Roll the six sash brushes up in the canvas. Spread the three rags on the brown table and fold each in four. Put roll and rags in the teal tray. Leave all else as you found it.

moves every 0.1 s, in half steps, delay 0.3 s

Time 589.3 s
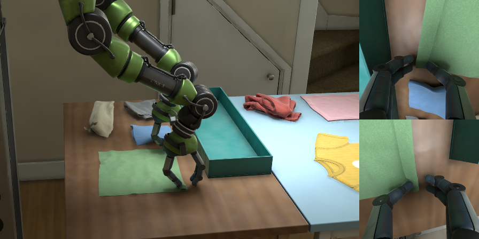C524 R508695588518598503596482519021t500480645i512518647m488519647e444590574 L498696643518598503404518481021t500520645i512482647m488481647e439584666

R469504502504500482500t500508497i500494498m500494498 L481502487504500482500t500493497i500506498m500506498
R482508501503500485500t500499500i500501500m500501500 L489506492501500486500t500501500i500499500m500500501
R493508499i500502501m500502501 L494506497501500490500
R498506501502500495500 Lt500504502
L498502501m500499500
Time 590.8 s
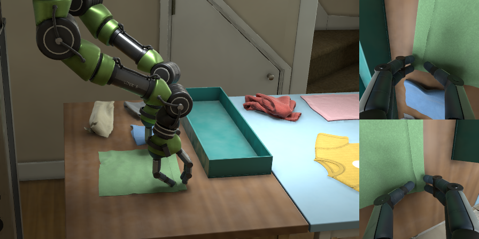C524 R503696588534594507592466518018t500482645i512516646m488517646e429591571 L494696640534594506408534482018t500518645i512483646m488483647e427588668

R504492503501500497500 L501494502
R500492500500500496500 L500492500500500496500
R500490500502500495500 L498492501502500495500
R500490500502500495500 L500490500502500495500
R501490502502500495500 L501490502502500495500
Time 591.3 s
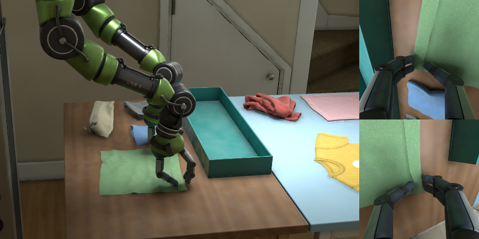C524 R505695589534594507592465518018t500482645i512516646m488517646e430591571 L496695641534594507408535482018t500518645i512483646m488483647e428588668

R503490501502500495500 L505488502502500495500
R504490503501500493500 L504490503501500493500
R505488502501500493500 L505488502501500493500
R504488503501500493500 L504490503501500493500
hold
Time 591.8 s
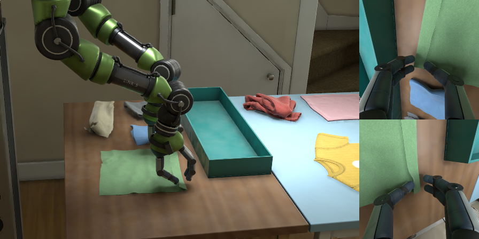C524 R505693589538592508590461518018t500482645i512516646m488517646e427591570 L497693641538592508410539482018t500518645i512483646m488483647e424589669

hold
hold
hold
hold
R487496498499500503500t500494500i500506500m500506500 L487496498499500503500t500506500i500494500m500494500
